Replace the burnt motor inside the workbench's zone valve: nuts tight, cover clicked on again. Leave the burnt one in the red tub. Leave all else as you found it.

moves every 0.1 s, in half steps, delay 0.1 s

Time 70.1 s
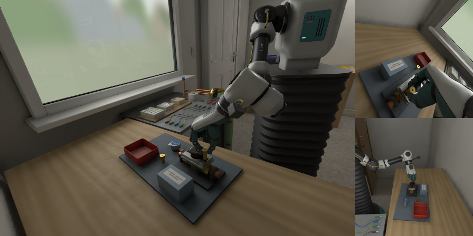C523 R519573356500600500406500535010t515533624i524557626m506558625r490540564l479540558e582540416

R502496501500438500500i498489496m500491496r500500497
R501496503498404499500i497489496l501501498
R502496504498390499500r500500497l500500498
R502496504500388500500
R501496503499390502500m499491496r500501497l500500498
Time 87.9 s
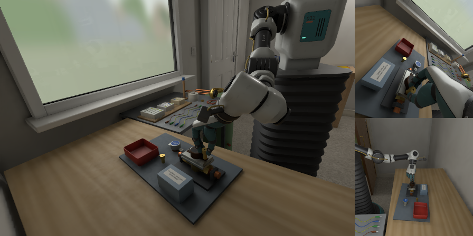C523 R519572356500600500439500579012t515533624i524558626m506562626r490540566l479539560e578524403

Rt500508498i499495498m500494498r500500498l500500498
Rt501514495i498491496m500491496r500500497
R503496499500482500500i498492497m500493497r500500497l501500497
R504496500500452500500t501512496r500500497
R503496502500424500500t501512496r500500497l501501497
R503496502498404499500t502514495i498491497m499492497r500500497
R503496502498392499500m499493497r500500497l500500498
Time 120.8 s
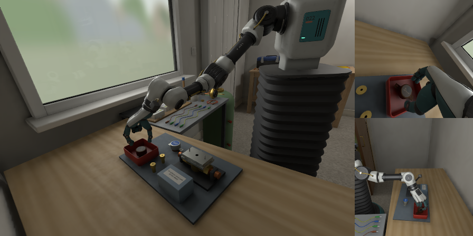C523 R461579391500600500401500484057t515511624i523583625m507583626r490541564l478540558e545534454

R573490515500462500500r500499501
R573496515500462500500r500499501
R573498512499462497500
R573498512499462497500
R573498512501462498500
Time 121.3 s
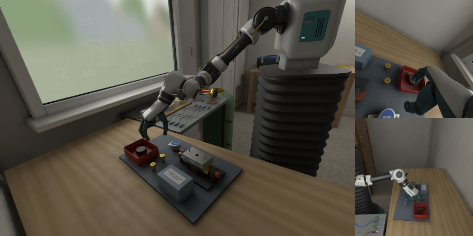C523 R479578394500600500411500454058t515510624i523583625m507583626r490540566l479540559e542532477

R568504512500464500500
R558512510498468499500
R541520506499474497500
R523522505499480497500
R509516501500488500500
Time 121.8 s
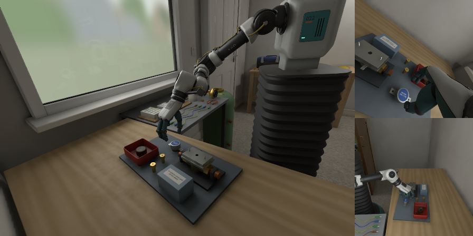C523 R492580396500600500426500433058t515510624i523583625m507583626r490540566l479540559e540526488

R503506499500494500500
hold
hold
R502498501
hold
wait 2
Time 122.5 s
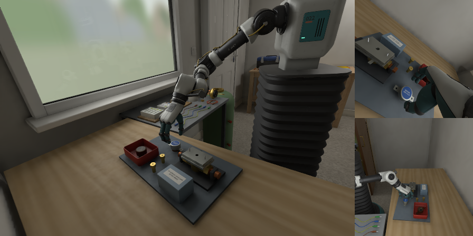C523 R493583397500600500430500428058t515510624i523583625m507583626r490540566l479540559e541526489

hold
hold
R502496497
hold
R501498498
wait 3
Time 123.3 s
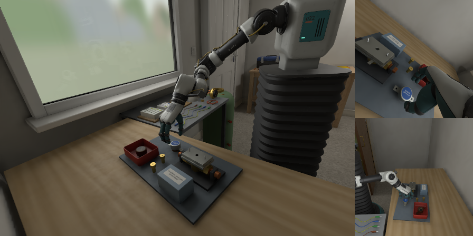C523 R493583396500600500430500428058t515510624i523583625m507583626r490540566l479540559e541527489

R504512500500502500500
R506528501500504500500
R506536501500504500500
R504532500
R502524501502502501500
R502516501
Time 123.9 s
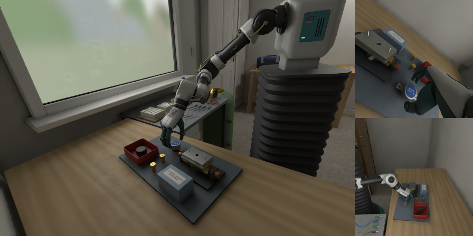C523 R493589397500600500429500430058t515510624i523583625m507583626r490540566l479540559e545533487

R503506499
R503502499
hold
Rt500506500i500495500m500495500
hold
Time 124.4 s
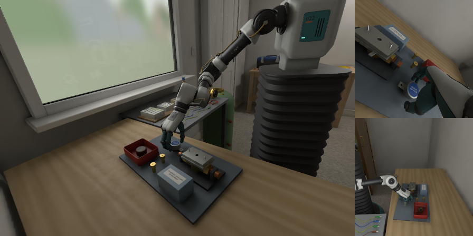C523 R493592397500600501428501430058t515510624i523583625m507583626r490540566l479540559e547535486

Ri500495500m500495500
Rt500504500i500495500m500495500
Rt500504500i500495500m500494500
Ri500495500m500494500
Rt500504500i500495500m500494500
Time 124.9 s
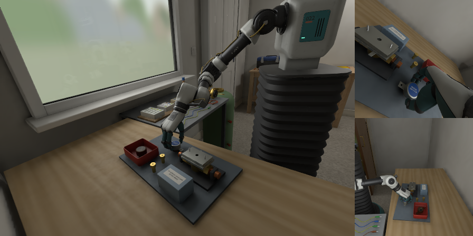C523 R493592397500600501428501430042t515518624i523575625m507575626r490540566l479540559e547535486

Rt500499500i500495500m500500499
Rt500501500i500499500m500498499
Rt500510498i500497499m500495498r500500499
Rt501519497i499494499m499491498r500500497l500500497
Rt501516497m499492498
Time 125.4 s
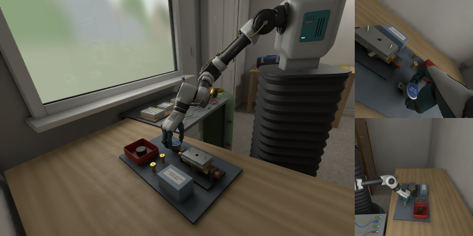C523 R493592397500600501428501430038t515519624i524572625m507571625r490540566l479540559e547535486

Rt501516497i499492498m500491498r500500497
Rr500500497l501501498
Rt501516497l501501498
Rt501517496r500500497l501501498
Rm499491497l500500498
Rt501518496r500501497l500500498
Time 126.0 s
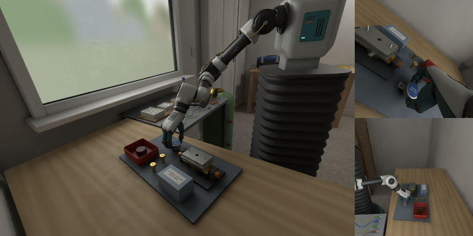C523 R493592397500600501428501430037t515519624i524571625m507571625r490540560l479541554e547535486

R501492498i499492498m500490497l500500498
R501482498t501519496i499491498m500490497r500501498
R501470498l500501499
R503460499t501520496r499501499
R502444501t501521495i499490498m500489496l500501499
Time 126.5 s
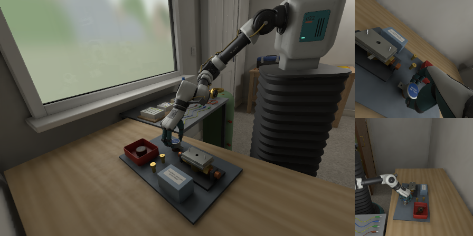C523 R493589396500600501428500430036t515519624i524571625m506571625r490541557l479541552e546534486

R503424499t501522495r499501499
R509410485r500501499
R523410463
R535432439
R543460423498498499500
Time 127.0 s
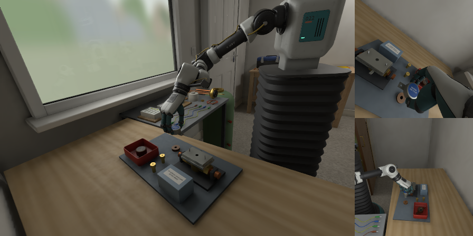C523 R496570392500600500428500430036t515520624i524571625m506571625r490542556l478542551e537521488

R549484413
R552494408
R554498404
R552502412
R542506427
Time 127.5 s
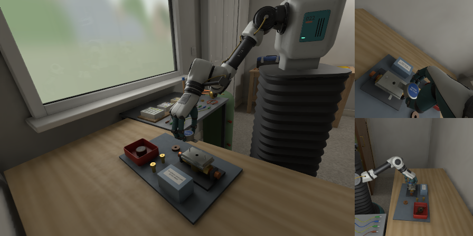C523 R509568368501600500429500430036t515520624i524571625m506571625r490542556l478542551e558546454

R528514454
R516518474
R506512494
R504502500499498502500
hold
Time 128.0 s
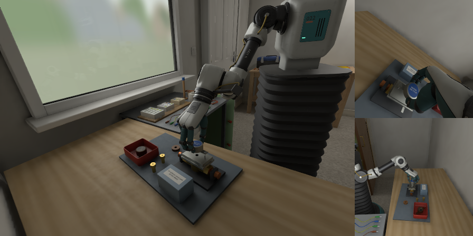C523 R513571361500600500429500429036t515520624i524571625m506571625r490542556l478542551e565549446

hold
hold
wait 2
Rt503522495r500501500
hold
hold
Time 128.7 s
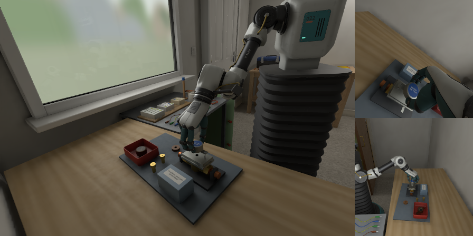C523 R513571361500600500429500429036t516520624i524571625m506571625r490543556l478542551e565549447

hold
hold
hold
R501494503
hold
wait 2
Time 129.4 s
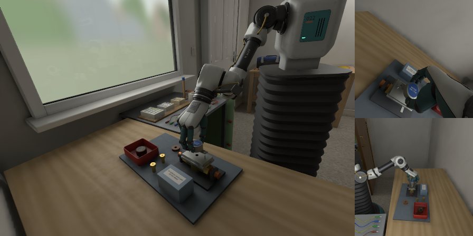C523 R512571362500600500429500429036t516520624i524571625m506571625r490543556l478542551e564548447

R503504502
R503512502t500522495
R503516502
R503512502
R503510502
R503508502
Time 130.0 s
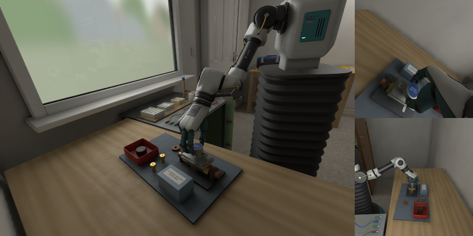C523 R513574362500600500429500429036t515520624i524571625m506571625r490543556l478542551e565549448

R502506501
hold
hold
hold
hold
R502502501
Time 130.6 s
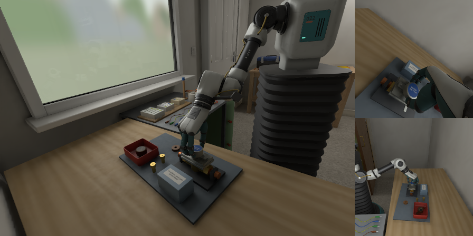C523 R513576362500600500429500429036t515520624i524571625m506571625r490543556l478542551e566550448

R502506501
R502506501
hold
hold
hold
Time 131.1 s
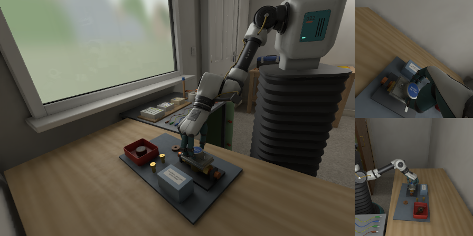C523 R512578362500600500429500429036t515520624i524571625m506571625r490543556l478542551e566550448

Rt501511498i499495499m500494498
Rt501500500i500499500m500499500
Rt500498500i500502500m500502500
Rt500496500i500504500m500504500
R504498500t499493500i500509500m500510500r500499502l500499501
Ri500508500r500500504l501497503
Rt500498500i500505500m500505500r500499504l500499504
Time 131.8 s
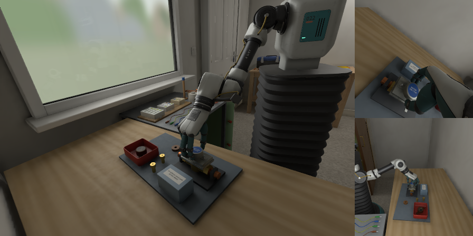C523 R513578362500600500429500429053t515512624i524579625m506580625r490542558l478541552e566550448

R502496501r500497504l500499503
R502484501t500513500i500489500m500488500r500498507l500499506
R502464501t500507500i500497500m500497500r500499505
R487446502500496500500t500504500i500497500m500497500
R463440503500490500500t500502500i500498500m500498500
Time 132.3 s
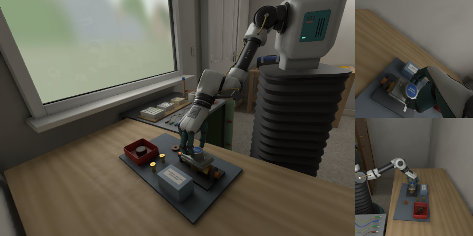C523 R512573362500600500430500429042t515519624i524576625m506576625r490540566l478539559e564549448

R433452506500484500500t501510498i499492499m500493498r500500498l501501499
R412476509500480500500t501518496i499489498m500490497r500500497l501501497
R398490510500480500500t500501500i500499500m500499500r500500501l501500500
R395496510500480500500t500504500i500498500m500498500r500500501l500499500
R401506507500482500500t499493502i500503501m500503502r500500502l500500502
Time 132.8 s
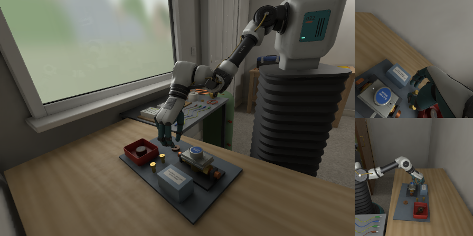C523 R490567363501600500442501418025t516528623i523568625m506569624r490540565l479539559e549536447

R410526508499482502500t500504500i500498500m500498500r499500500l500501500
R430548506499482502500t499495501i500502501m500501501r500500501l500500501
R459564505499484502500
R485562502499486502500
R499550502499490502500t500498500
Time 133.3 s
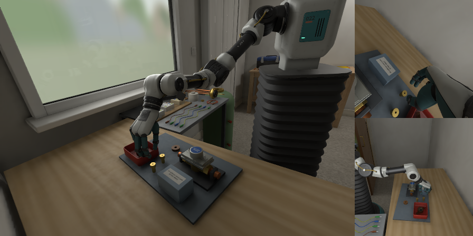C523 R475578364501600500454501411029t515525624i523569626m506569625r490540566l479539560e545529440

R504528500
hold
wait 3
R503496502
hold
R503496502
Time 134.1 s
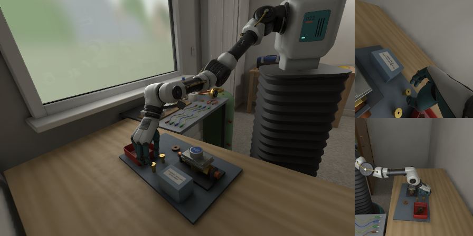C523 R475584364500600500456500410031t515524624i523570626m506569625r490540566l479539560e546528437

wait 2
R503514502
R503530502
R505534503
R503520502
R503508502
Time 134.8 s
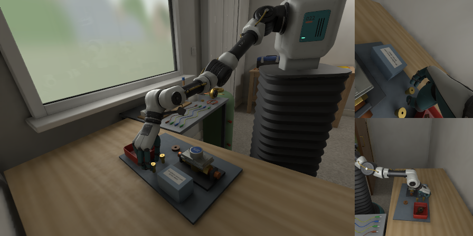C523 R475590365501600500456500410031t515524624i523570626m506569625r490540566l479539560e547528434

hold
R505496503502498501500
Rt500505500i500493500m500495500
R503496502500500500500
Ri500493499m500495500
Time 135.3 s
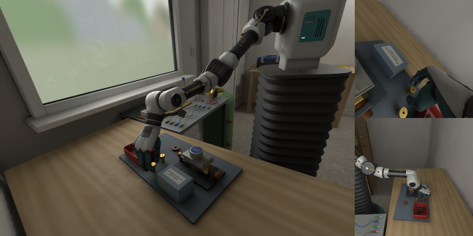C523 R475591365500600501457501410025t515526624i523566626m506567625r490540566l479539560e547527434

R503494502t500504500i500493499m500495500
Rt500504500i500494500m500495500
Rt500504500m500495500
Rt500499500i500501500m500495500
Rt500501500i500498500m500499500
